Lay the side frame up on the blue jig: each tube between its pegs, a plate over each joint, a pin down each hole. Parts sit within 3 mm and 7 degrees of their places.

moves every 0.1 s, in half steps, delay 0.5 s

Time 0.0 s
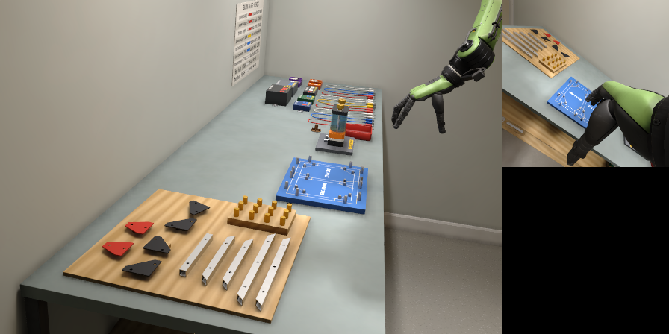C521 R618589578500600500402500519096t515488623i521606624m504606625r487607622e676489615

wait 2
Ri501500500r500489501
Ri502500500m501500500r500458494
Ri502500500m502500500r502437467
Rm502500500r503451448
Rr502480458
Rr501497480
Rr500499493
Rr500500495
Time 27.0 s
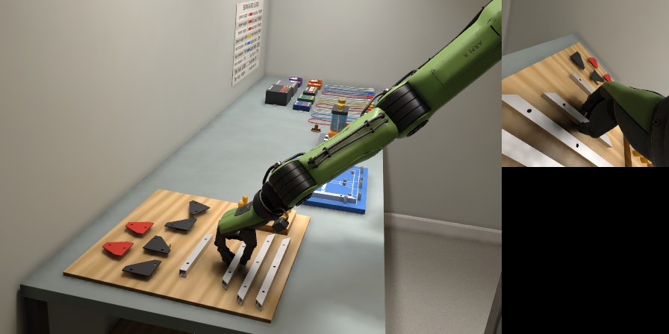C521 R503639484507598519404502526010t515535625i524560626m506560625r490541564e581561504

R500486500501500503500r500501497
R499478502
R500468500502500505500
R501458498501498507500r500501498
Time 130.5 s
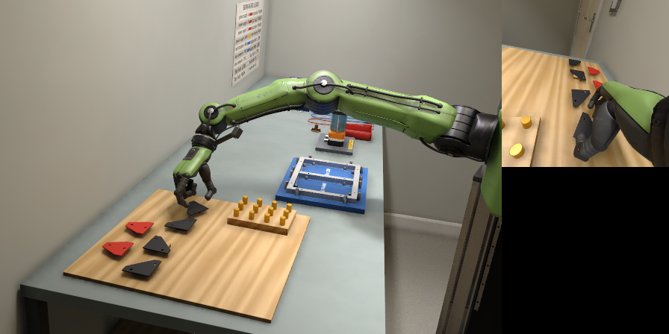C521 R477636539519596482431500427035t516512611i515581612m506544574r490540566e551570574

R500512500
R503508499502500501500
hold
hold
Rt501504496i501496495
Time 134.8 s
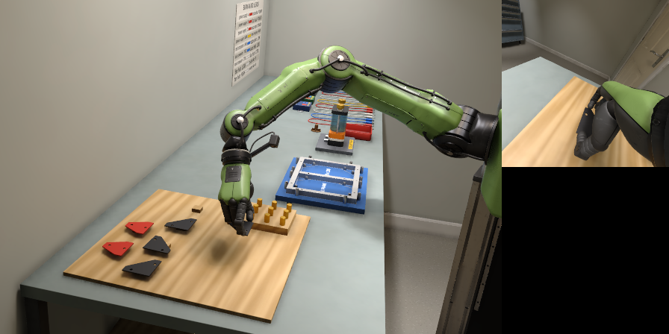C521 R508628495522597495480500402033t515514610i515579611m506545565r490542557e553552559

B490500500
B482500500
B474500499
B466500499
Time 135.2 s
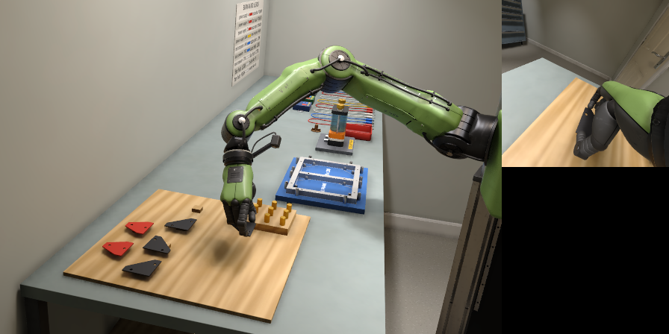C521 R508628495523597495481500402032t516514610i515579611m506545565r490543557e553552559

B459500499
B453500499
B448500499
B443500498
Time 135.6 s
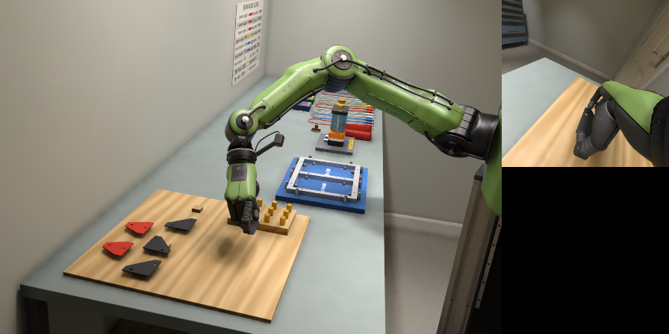C521 R511628499523597495481500402032t516514610i515579611m506545565r490543557e555552562

B438500498
B433500498
B430500498
B427500498
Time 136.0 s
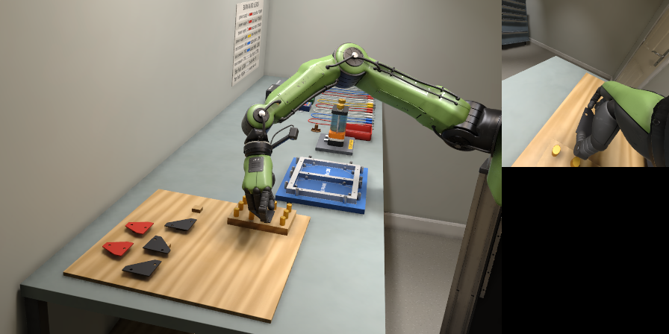C521 R521628514523597495480500402032t516514610i515579611m506545565r490543557e564552576

B426500498
B425500498
B425500498
B425500498
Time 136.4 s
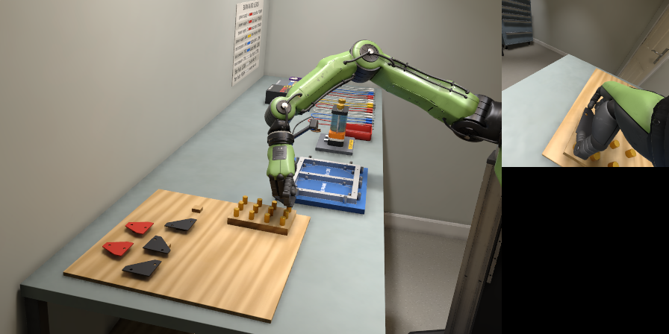C521 R536628537523597495480500402032t516514610i515579611m506545565r490543557e579552597

B427500498
B429500498
B432500499
B436500499
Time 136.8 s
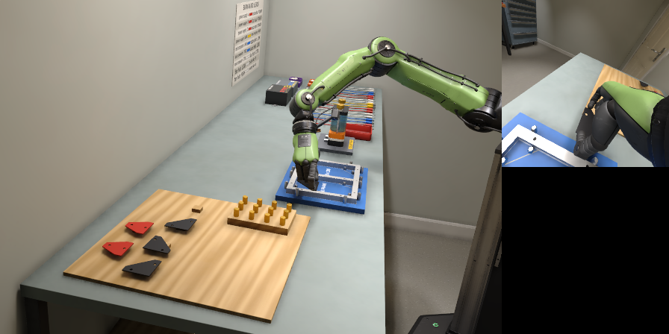C521 R553628563523597495479500402032t516514610i515579611m506545565r490543557e596552623

B441500499
B446500498
B452500499
B458500499
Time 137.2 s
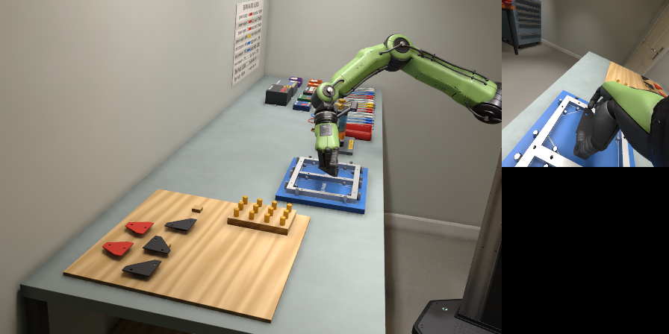C521 R570628589522597495479499402032t516514610i515579611m506545565r490543557e614552649

B465500499
B472500499
B479500500
B487500500
